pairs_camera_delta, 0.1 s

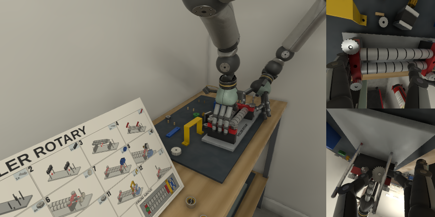R 402 -9 911, -57 81 -15, 80 51 -32, 29, tips 0 -27 145, 23 87 142, 0 20 146, -23 89 140. L 258 38 777, 18 81 55, 60 -54 60, 126, tips 0 76 145, 23 -75 146, 0 -75 146, -23 -75 146. Base. Camera 473, -6 -90 -43

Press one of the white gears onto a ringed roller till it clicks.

R: position x=-9 y=+5 z=-9 rotation rx=-0.2 ry=-0.4 rz=+0.0 grip=-16 thumb thumb_x=+0 thumb_y=+21 thumb_z=-7 index index_x=+0 index_y=+3 index_z=-2 middle middle_x=+0 middle_y=-30 middle_z=-14 ring ring_x=+0 ring_y=+1 ring_z=+0 | L: position x=+2 y=-1 z=+2 rotation rx=+0.1 ry=+0.1 rz=-0.1 index index_x=+0 index_y=+1 index_z=+0 middle middle_x=+0 middle_y=+1 middle_z=+0 ring ring_x=+0 ring_y=+1 ring_z=+0 | base forward=+0 left=+0 turn_left=+0.0
